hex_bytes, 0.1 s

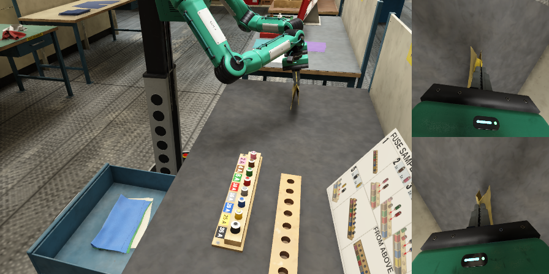R 406 579 1354, 19 98 -5, -95 20 24, 2. L 456 580 1547, 20 98 -5, 94 -21 -26, 2. Base. Camera 1555, -1 54 84, 100 3 0

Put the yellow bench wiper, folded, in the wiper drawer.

7FC8607D48237EE806FFF8057A77D37E87DD7FDFFF800800800
